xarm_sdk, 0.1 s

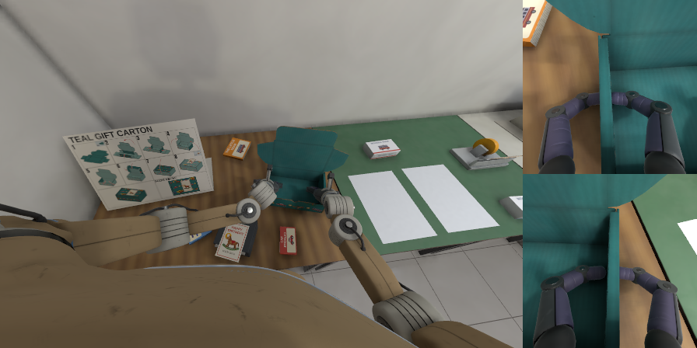R 505 -135 15, 69 6 -72, 8 -100 -1, 12, tips 0 -13 127, 0 15 128. L 488 84 15, 68 4 -73, 6 -100 0, 4, tips 0 7 129, 0 -13 130. Base. Head 14 55. Camera 82 17 658, 56 14 -82, 24 -97 0
right.set_servo_cartesian([505.4, -134.7, 14.8, -179.5, -43.8, 4.4])
right.set_gripper_position(80)
right.move_thumb(0.0, -13.4, 126.9)
right.move_index(0.0, 15.0, 128.1)
left.set_servo_cartesian([488.0, 83.9, 14.5, 179.7, -43.1, 3.4])
left.set_gripper_position(28)
left.move_thumb(0.0, 7.5, 128.6)
left.move_index(0.0, -13.3, 129.7)
base.move(0.0, 0.0, 0.0)
head.move(14.0, 55.0)

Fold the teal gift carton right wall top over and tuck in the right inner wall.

right.set_servo_cartesian([505.5, -136.3, 12.2, -179.7, -46.1, 4.4])
right.set_gripper_position(92)
right.move_thumb(0.0, -15.9, 127.9)
right.move_index(0.0, 16.0, 128.0)
left.set_servo_cartesian([487.5, 87.0, 9.5, 180.3, -45.8, 2.9])
left.set_gripper_position(0)
left.move_thumb(0.0, -4.9, 119.3)
left.move_index(0.0, 7.9, 114.9)
base.move(0.1, 0.0, 0.0)
